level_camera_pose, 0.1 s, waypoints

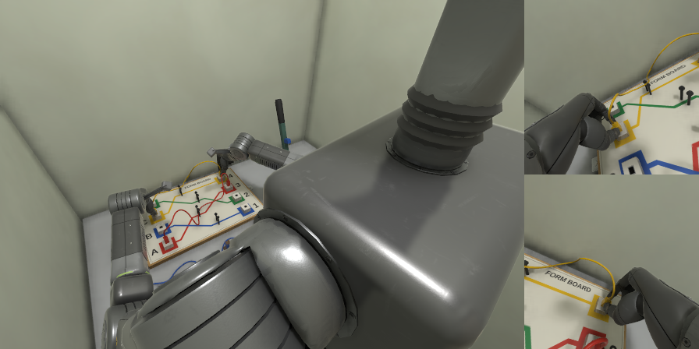R -158 616 779, -20 98 1, -45 -10 89, 0, tips 16 38 124, 16 59 126, 7 45 63, -10 43 56, -22 42 51. L -363 618 563, 7 97 22, 56 14 -82, 0, tips 16 -38 123, 16 -60 125, 7 -45 62, -10 -43 56, -22 -42 51. Base. Camera 674, 1 63 78, 100 -1 0
R461654445480598501455490589000t500500500i500500500m500500500r500500500l500500500 L409654391507597522556514418000t500500500i500500500m500500500r500500500l500500500 B500500500

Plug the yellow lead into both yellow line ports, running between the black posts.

R461654445479598502455488589000t503530485i507467483 L409654391507597522556514419000t502471486i505529486r500500499l501501500
